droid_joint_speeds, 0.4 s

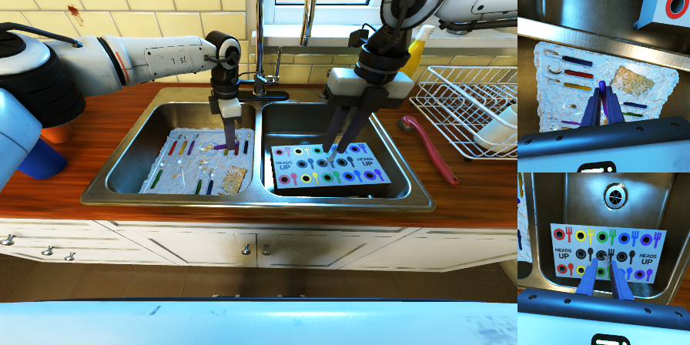R joints 129 38 -123 101 -60 77 -127, 455 -184 196, 0 5 -100, -3 -100 -5, 26. L joints 99 11 -106 59 -76 86 -25, 566 93 101, -4 6 -100, -95 -32 1, 12. Torso joints 302. Base. Head 0 52. Camera 145 0 489, 62 0 -79, 0 -100 0

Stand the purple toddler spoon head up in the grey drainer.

[0.05, 0.02, 0.17, -0.13, 0.15, 0.15, -0.15, 0.79, 0.08, -0.16, 0.02, -0.45, 0.34, 0.51, 1.18, 1.00, 0.000, 0.000, 0.000, 0.000, 0.00, 0.00]
